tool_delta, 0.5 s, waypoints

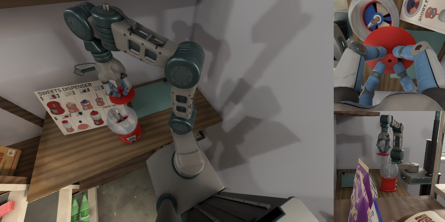R -215 374 365, 0 100 0, 32 0 95, 25, tips 0 -21 156, 22 0 157, 0 24 157, -22 0 158. Base. Camera 706, 0 83 56, 100 0 0

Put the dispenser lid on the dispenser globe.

R504429506500500500485t500510495i483500492m499481491r520500490 B500500500
